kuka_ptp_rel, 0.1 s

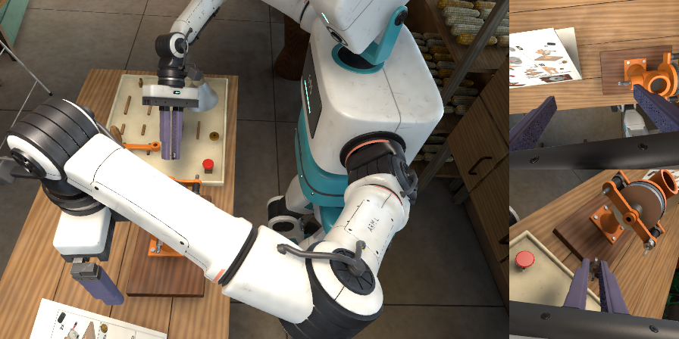R joints 100 38 -108 103 -57 40 -82, 458 11 126, 2 69 -72, 77 45 45, 16. L joints 134 50 -114 80 -65 106 -150, 470 350 310, 0 0 -100, 4 -100 0, 128. Torso joints 354. Base. Camera 305 577 835, -6 -59 -80, -100 2 6

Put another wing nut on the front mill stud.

R: PTP_REL {A1 -5.33, A2 2.63, A3 4.02, A4 2.32, A5 1.25, A6 -2.60, A7 -9.01}
R: GRIP(0.0)
